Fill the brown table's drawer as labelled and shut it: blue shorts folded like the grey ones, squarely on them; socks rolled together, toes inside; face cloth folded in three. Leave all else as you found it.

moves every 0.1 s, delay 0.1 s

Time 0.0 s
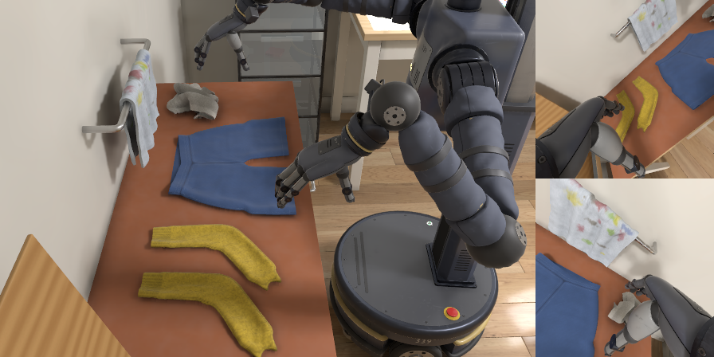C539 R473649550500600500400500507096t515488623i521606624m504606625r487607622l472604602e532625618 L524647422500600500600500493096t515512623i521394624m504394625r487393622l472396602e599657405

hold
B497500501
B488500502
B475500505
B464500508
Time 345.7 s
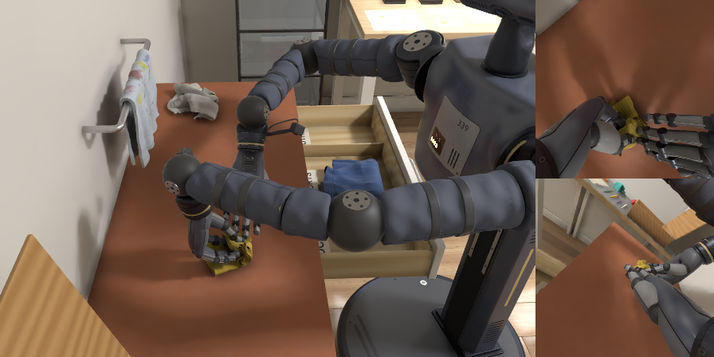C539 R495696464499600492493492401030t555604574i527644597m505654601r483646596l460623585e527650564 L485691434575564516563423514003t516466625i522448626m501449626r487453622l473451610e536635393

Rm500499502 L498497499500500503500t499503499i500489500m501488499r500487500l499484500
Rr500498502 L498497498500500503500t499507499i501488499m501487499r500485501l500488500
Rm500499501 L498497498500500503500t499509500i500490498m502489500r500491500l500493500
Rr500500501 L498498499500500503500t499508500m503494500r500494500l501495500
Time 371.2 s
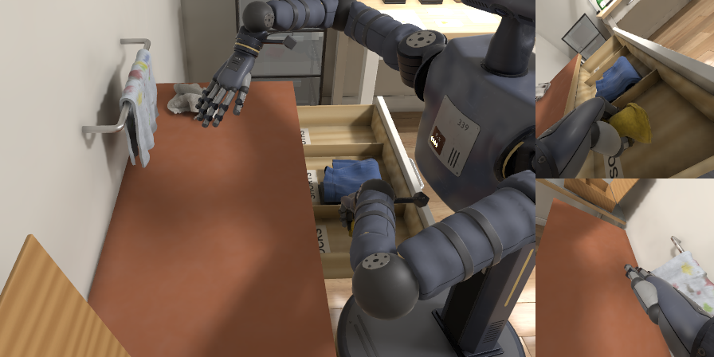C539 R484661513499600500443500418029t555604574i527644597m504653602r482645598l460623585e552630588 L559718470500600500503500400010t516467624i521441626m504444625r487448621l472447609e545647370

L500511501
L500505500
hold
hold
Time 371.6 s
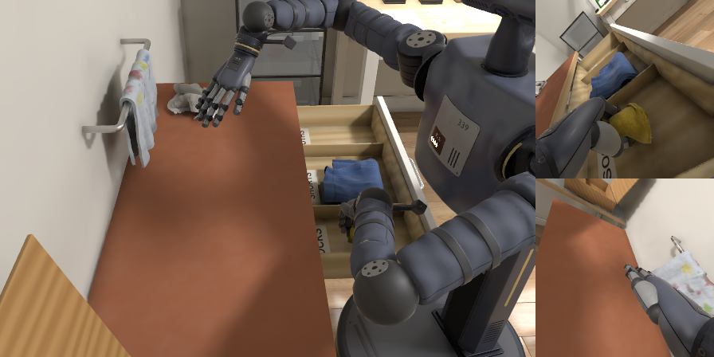C539 R484661513499600500443500418029t555604574i527644597m504653602r482645598l460623585e552630588 L559721470500600500503500400010t516467624i521441626m504444625r487448621l472447609e546649371

hold
L500500500
L500501500e498497502
L500502500e498498503
L500503500
L500505500
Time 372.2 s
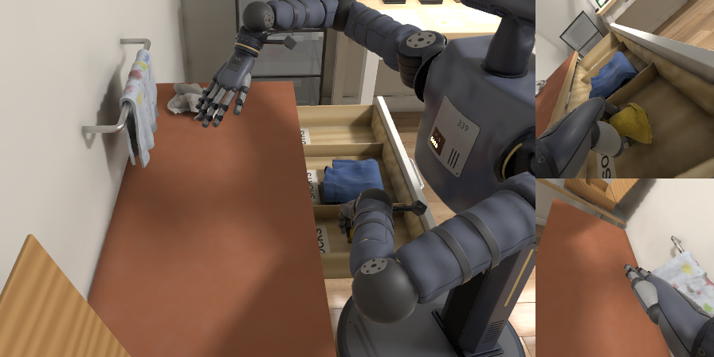C539 R484662513499600500443500418029t555604574i527644597m504653602r482645598l460623585e552630588 L559722470500600500504500400010t516467624i521441626m504444625r487448621l472447609e545649371

L500506500
L501506500500500499500
L501505500
L500505500
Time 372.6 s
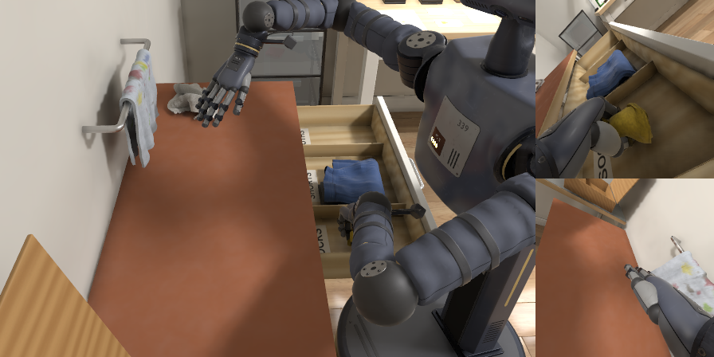C539 R484661513499600500443500418029t555604574i527644597m504653602r482645598l460623585e552630588 L559725470500600500504500400010t516467624i521441626m504444625r487448621l472447609e546651371

L500506500
L500506500
L500505500
L500503500
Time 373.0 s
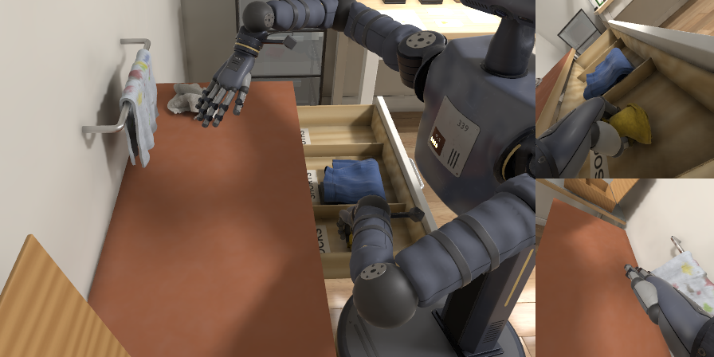C539 R484661513499600500443500418029t555604574i527644597m504653602r482645598l460623585e552630588 L559727470500600500504500400010t516467624i521441626m504444625r487448621l472447609e546652372

L500502500
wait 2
Lt499498500
Lt499504501i500496501m500494501r499493502l498494502
Lt499521503i501478503m500476503r499476504l497478502
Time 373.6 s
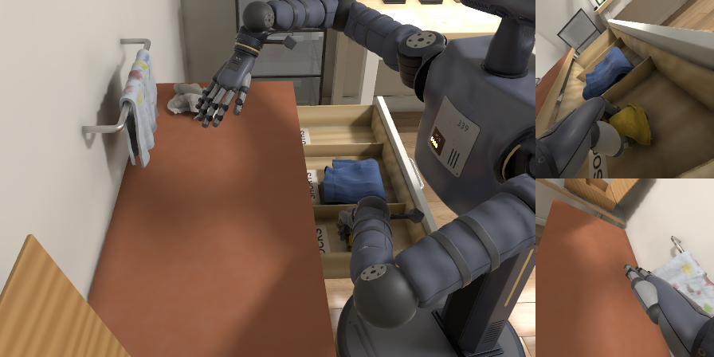C539 R484661513499600500443500418029t555604574i527644597m504653602r482645598l460623585e552630588 L559728470500600500504500400010t516467624i521441626m504444625r487448621l472447609e546653372

Lt499536500i500463500m500462501r498455501l498464499
Lt500535499i500463498m500462499r500463500l501463495
Lt500523497i499470495m501471496r502478498
L500501500i500488497m501481495r502488497l502487495
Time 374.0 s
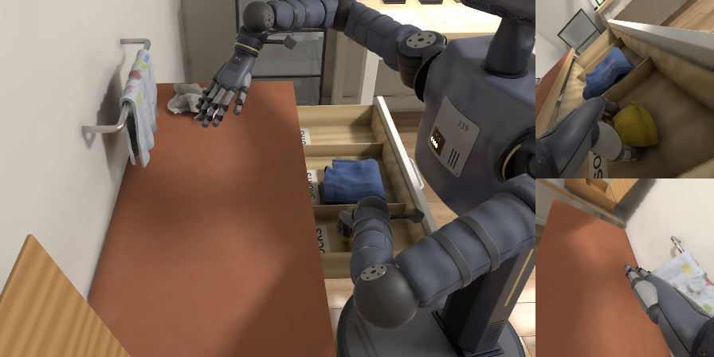C539 R484661513499600500443500418029t555604574i527644597m504653602r482645598l460623585e552630588 L559728470500600500504500400083t515502626i521403627m504405627r486407624l470408608e546653372

Li500499499m500495498l501493497
Li500503501m500502501l501496498
hold
Lm500503501
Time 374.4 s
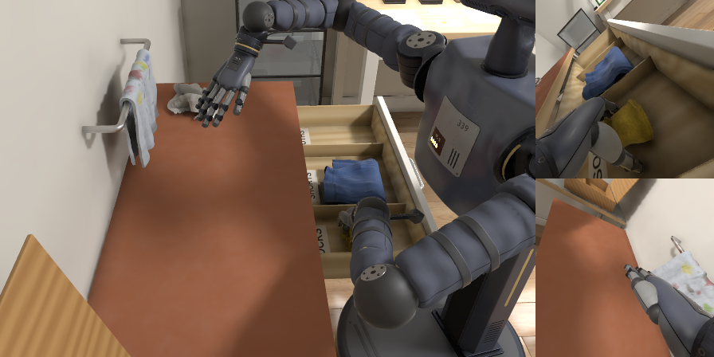C539 R484661513499600500443500418029t555604574i527644597m504653602r482645598l460623585e552630588 L559728470500600500504500400094t515507624i521400626m504396625r488398622l472400605e546653372

L500500501
hold
L500499501
hold
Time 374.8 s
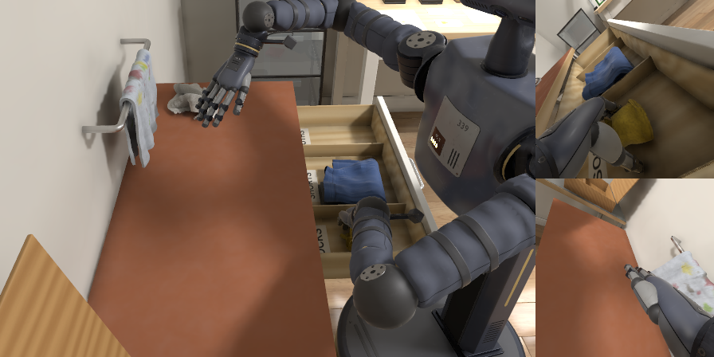C539 R484661513499600500443500418029t555604574i527644597m504653602r482645598l460623585e552630588 L559728471500600500504500400094t515507624i521399626m504398625r488398622l472399604e546653372

hold
L500500501
hold
hold
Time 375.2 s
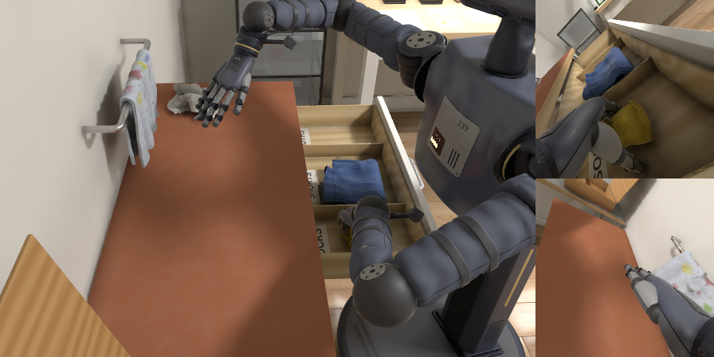C539 R484661513499600500443500418029t555604574i527644597m504653602r482645598l460623585e552630588 L559728471500600500504500400094t515507624i521399626m504398625r488398622l472399604e546653372

hold
L500500501
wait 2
L501500501
hold
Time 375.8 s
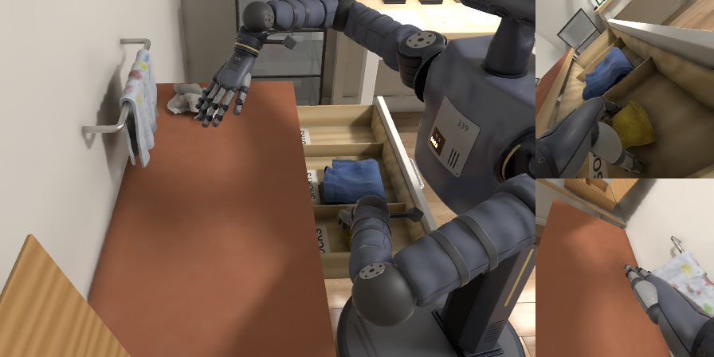C539 R484661513499600500443500418029t555604574i527644597m504653602r482645598l460623585e552630588 L559728471500600500504500400094t515507624i521399626m504398625r488398622l472399604e546653373

L500499501
hold
L500500500500500501500
L500500500
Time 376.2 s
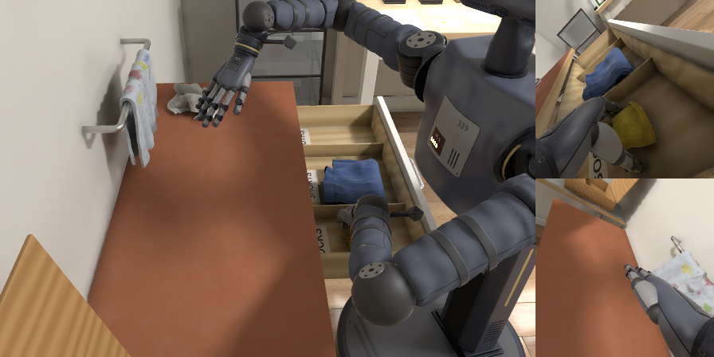C539 R484661513499600500443500418029t555604574i527644597m504653602r482645598l460623585e552630588 L559728472500600500504500400094t515507624i521399626m504398625r488398622l472399604e546653373

hold
L500500501
hold
hold
hold
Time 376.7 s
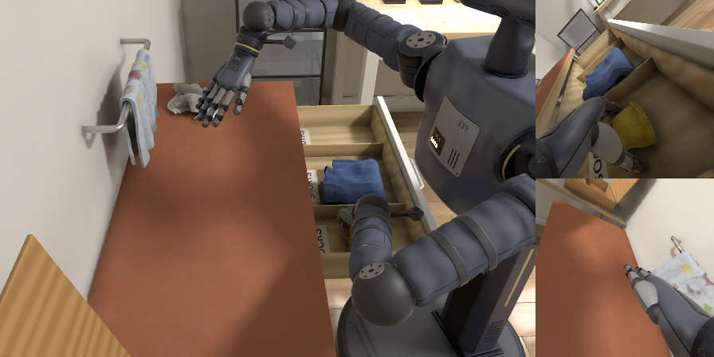C539 R484661513499600500443500418029t555604574i527644597m504653602r482645598l460623585e552630588 L559728472500600500504500400094t515507624i521399626m504398625r488398622l472399604e546654373

L500495500
L500489500
L500481500
L500475500
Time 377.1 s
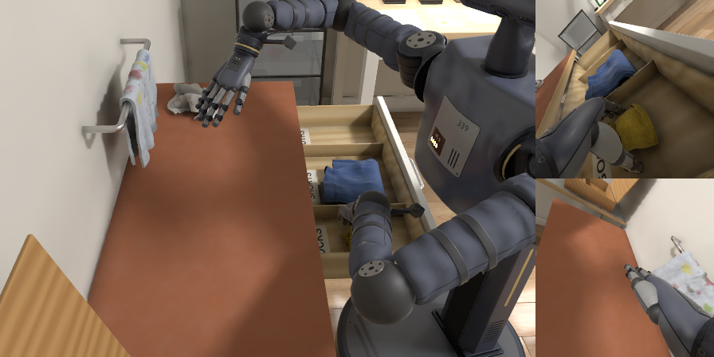C539 R484661513499600500443500418029t555604574i527644597m504653602r482645598l460623585e552630588 L559724472500600500504500400094t515507624i521399626m504398625r488398622l472399604e546652373

L500471500
L501469500
L500469500
L500469500500499499500e496475500
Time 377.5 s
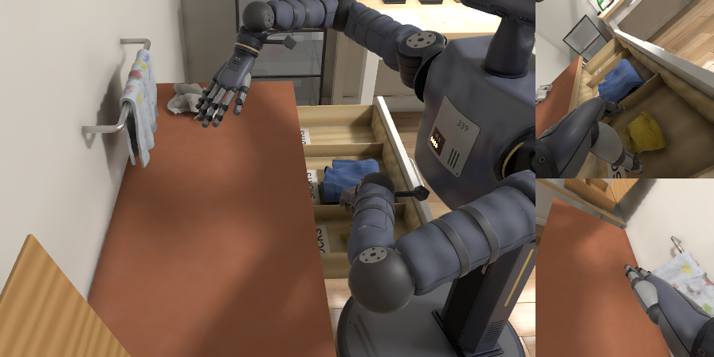C539 R484661513499600500443500418029t555604574i527644597m504653602r482645598l460623585e552630588 L559710472499600500504500400094t515507624i521399626m504398625r488398622l472399604e543642372

L499469499500497499500e497474497
L497470497500496500500
L495470496500495500500
L494470495500494500500
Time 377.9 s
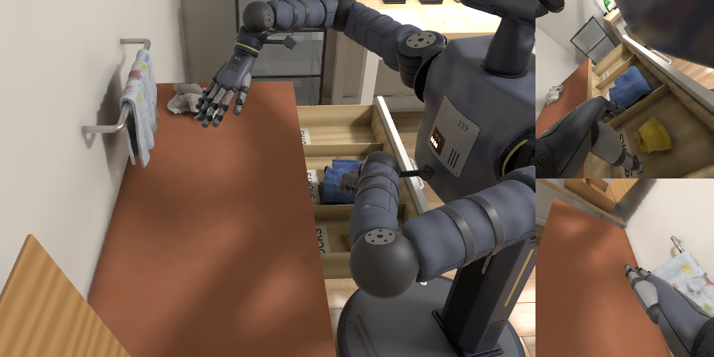C539 R484662513499600500443500418029t555604574i527644597m504653602r482645598l460623585e552630588 L558698471500600500508500400094t515507624i521399626m504398625r488398622l472399604e543634371

L493471494500495500500
L493473494500496500500
L494480495500496500500
L496488496
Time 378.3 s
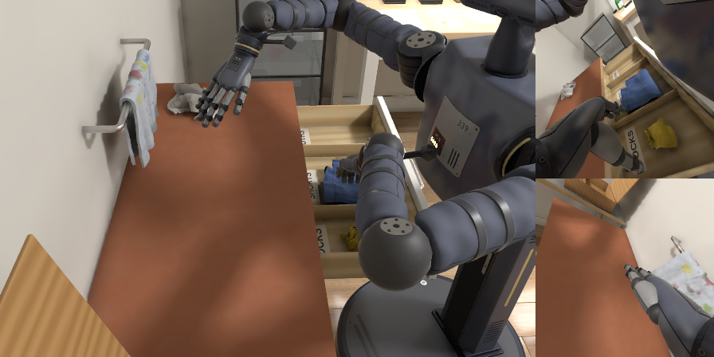C539 R484661513499600500443500418029t555604574i527644597m504653602r482645598l460623585e552630588 L555686469500600500516500401094t515507624i521399626m504398625r488398622l472399604e544625367

L498494498
hold
hold
hold
B499500503
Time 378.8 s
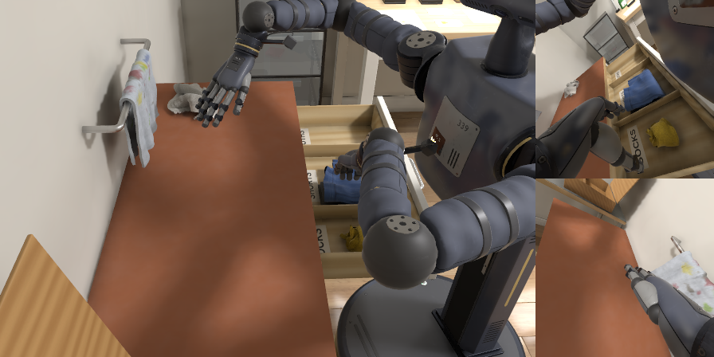C539 R484661513499600500443500418029t555604574i527644597m504653602r482645598l460623585e552630588 L554684468500600500517500401094t515507624i521399626m504398625r488398622l472399604e545622366

B498500512
B495500526
L501500499500499500500 B493500541
R500499498 B491500552
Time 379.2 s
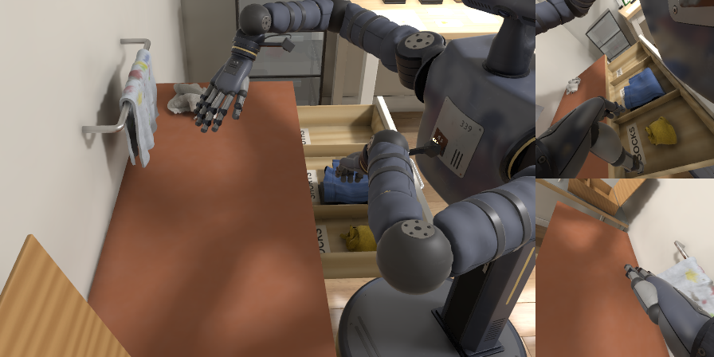C539 R483662507500600500447499415029t555604574i527644597m504653602r482645598l460623585e549630586 L556684465500600500522500402094t515507624i521399626m504398625r488398622l472399604e550622363

B489499561
R500500499 L500500499 B487499568
B487499573
R501499499 B487499574
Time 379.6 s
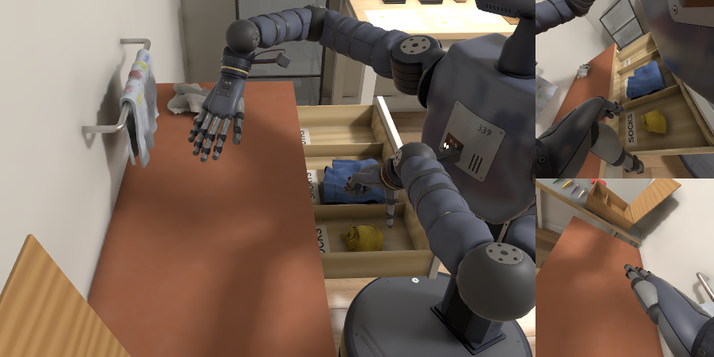C539 R482662481500600500465500406029t555604574i527644597m504653602r482645598l460623585e532630573 L561684455500600500541500409094t515507624i521399626m504398625r488398622l472399604e573622354

B487499574
B487499570
B488499564
R500500501 B490499555
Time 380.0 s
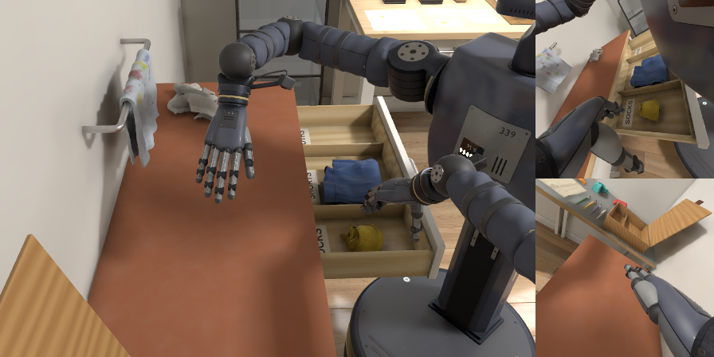C539 R487661452500600500486500401029t555604574i527644597m504653602r482645598l460623585e515630552 L570684444500600500560500420094t515507624i521399626m504398625r488398622l472399604e604622348

B492499545
B494500532
R500500501 B496500519
R500500502 L499500501 B497500507
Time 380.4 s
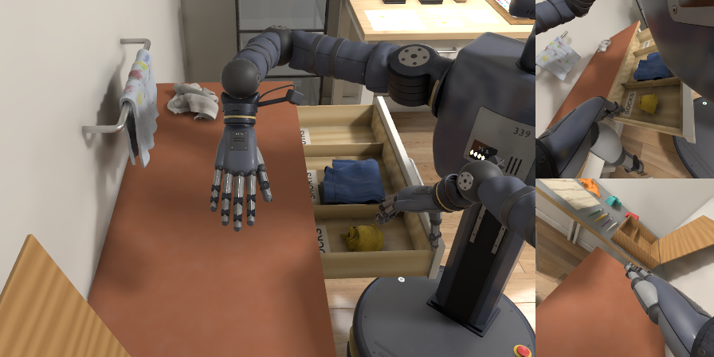C539 R493661437500600500498500400029t555604574i527644597m504653602r482645598l460623585e508630538 L576684439500600500569500428094t515507624i521399626m504398625r488398622l472399604e625622349

R499500502 B492500501
B480500499
B467500499
B456500499
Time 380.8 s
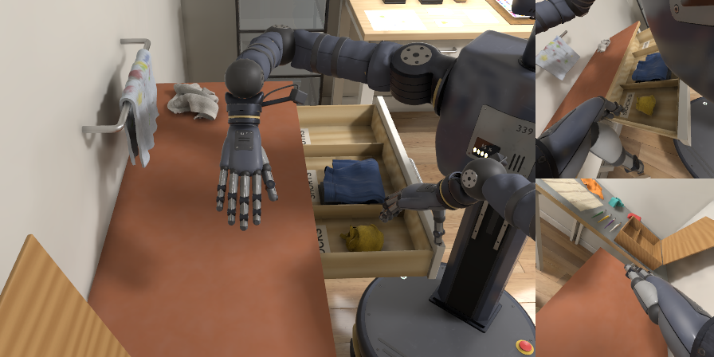C539 R498662443500600500499500400029t555604574i527644597m504653602r482645598l460623585e513630543 L581684444500600501570500428094t515507624i521399626m504398625r488398622l472399604e632622355

B447500499
B441500499
B437500499
B437500500
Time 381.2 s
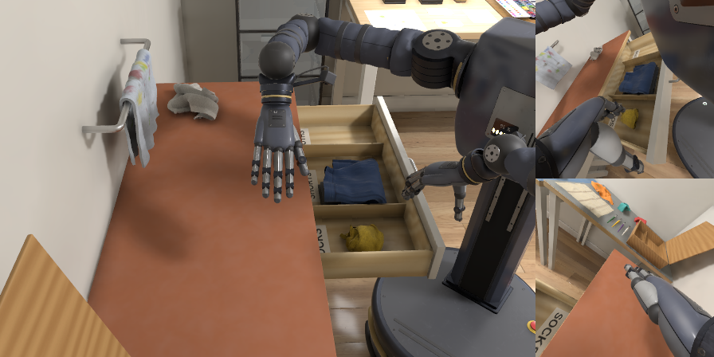C539 R512662459500600500499500400029t555604574i527644597m504653602r482645598l460623585e524630557 L596684461500600500570500428094t515507624i521399626m504398625r488398622l472399604e643622369

B439500500
B444500500
B452500500
B462500500
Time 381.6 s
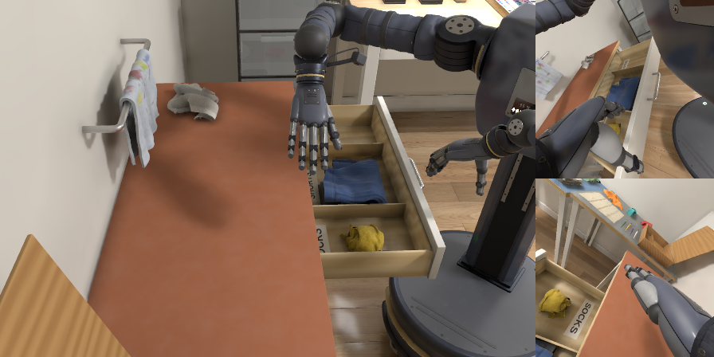C539 R531661481499600499499499400029t555604574i527644597m504653602r482645598l460623585e545630581 L614684483500600500570500428094t515507624i521399626m504398625r488398622l472399604e664622392

B473500500
B485500500
B495500498
B500500493
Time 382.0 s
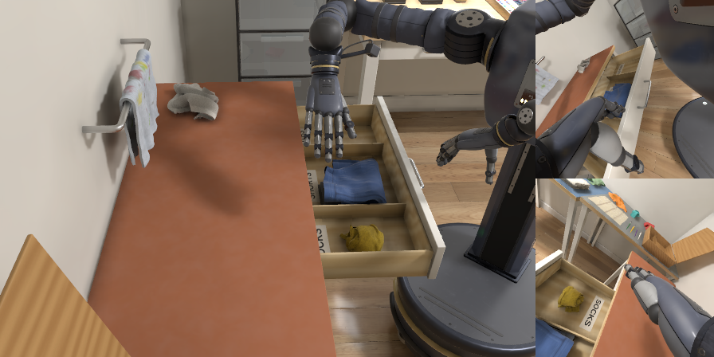C539 R536661487499600499499499400029t555604574i527644597m504653602r482645598l460623585e550630587 L620684489500600500570500428094t515507624i521399626m504398625r488398622l472399604e669622398

B500500485
B498500477
R501499502500501500500 L501499502 B497500469
L501500502500501500500 B496500461
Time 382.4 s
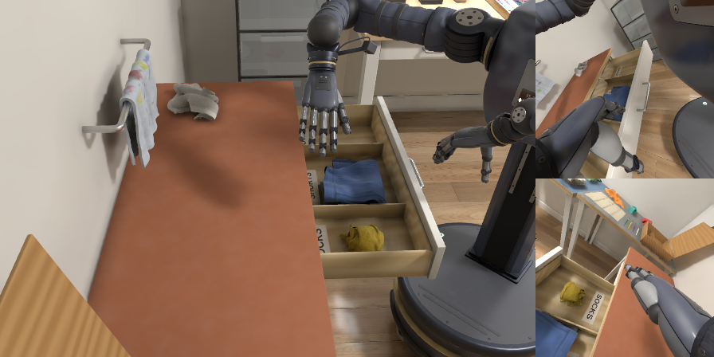C539 R535661494500600500493500400029t555604574i527644597m504653602r482645598l460623585e553630592 L618684492500600500566500425094t515507624i521399626m504398625r488398622l472399604e664622399

R500500501 L500500500 B495500454
B495500448
B495500442
L500500501 B494500436
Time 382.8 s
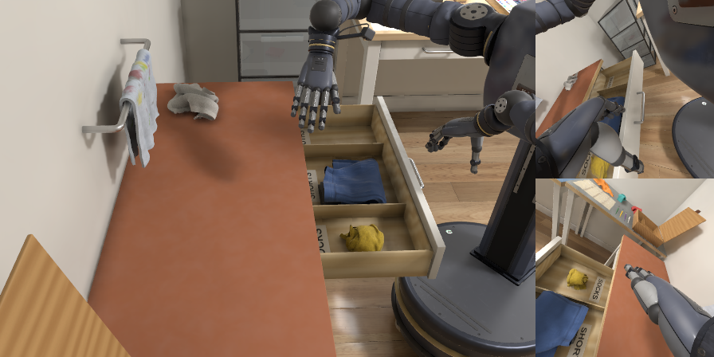C539 R534661517500600500478500402029t555604574i527644597m504653602r482645598l460623585e565630609 L616684502500600500553500415094t515507624i521399626m504398625r488398622l472399604e649622403

B493500431
R500500501 B493500427
B493500424
B493501421
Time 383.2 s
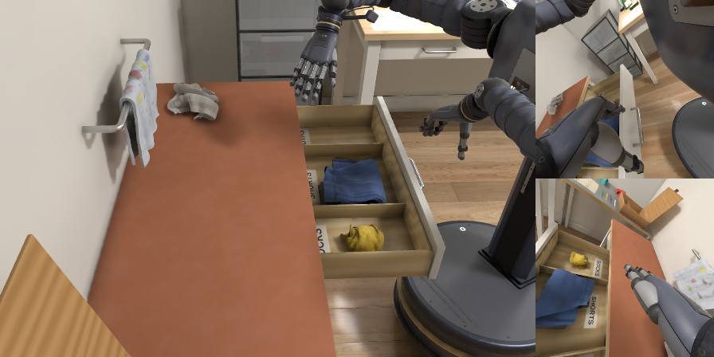C539 R538661549500600500458500409029t555604574i527644597m504653602r482645598l460623585e588630632 L615684517500600500534500406094t515507624i521399626m504398625r488398622l472399604e627622413

B492501418
B492501417
B492501417
R501499500 B492501417
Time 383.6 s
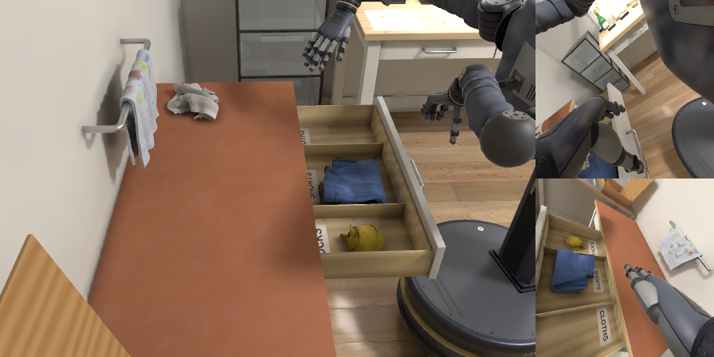C539 R551662584500600500437500422029t555604574i527644597m504653602r482645598l460623585e620630652 L618684535500600500510500401094t515507624i521399626m504398625r488398622l472399604e605622430

B492501418
B493501420
B493501422
B493501426
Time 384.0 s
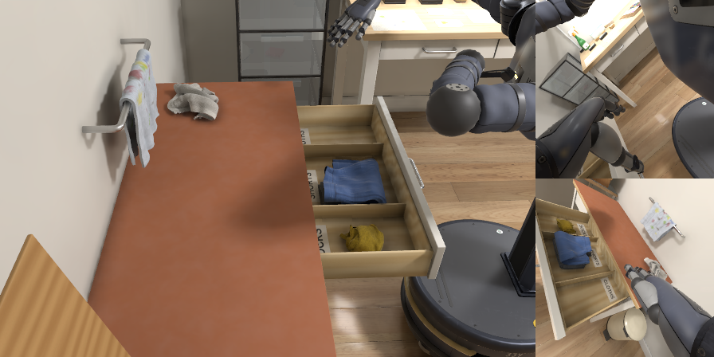C539 R573661615500600500420500440029t555604574i527644597m504653602r482645598l460623585e657630664 L626684550500600500485500401094t515507624i521399626m504398625r488398622l472399604e587622453

R500500499 B493501431
B494501436
B495501441
B495501446
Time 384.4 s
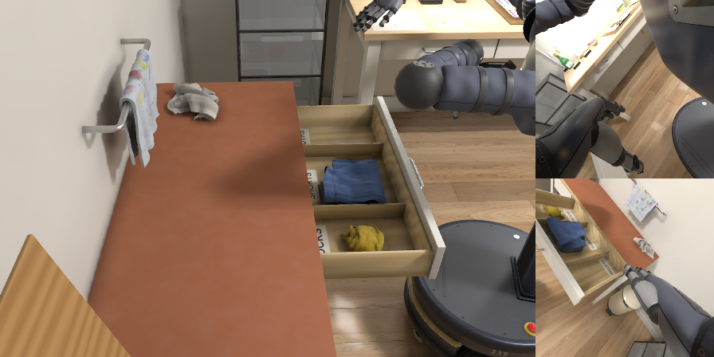C539 R600661638500600500408500460029t555604574i527644597m504653602r482645598l460623585e696630667 L636684563500600500463500407094t515507624i521399626m504398625r488398622l472399604e575622480

R499500499 B496500453
B496500460
B497500467
B498500474
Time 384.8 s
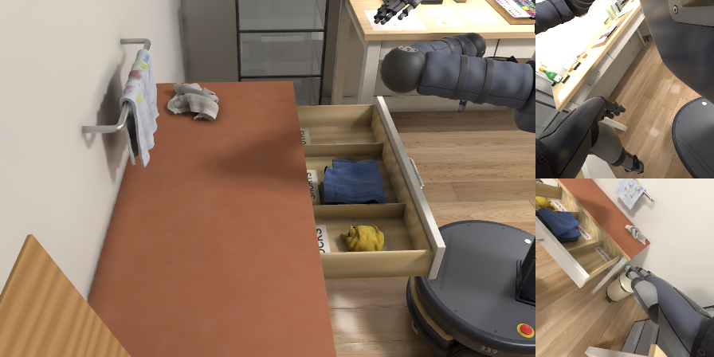C539 R615662647500600500404500471029t555604574i527644597m504653602r482645598l460623585e712630665 L642684569500600500453500412094t515507624i521399626m504398625r488398622l472399604e572622492

B499500482
R498500500 L499500499 B499500490
B502500497
B512500500
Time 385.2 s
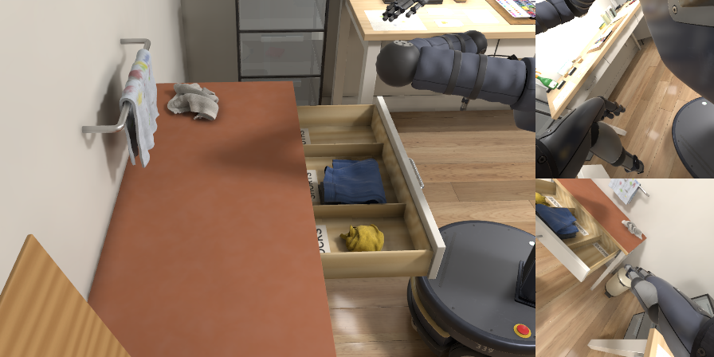C539 R621662650500600500403500475029t555604574i527644597m504653602r482645598l460623585e721630663 L645684571500600500449500414094t515507624i521399626m504398625r488398622l472399604e571622499

B526500500
R497502501 B539500500
B549500499
B557500498
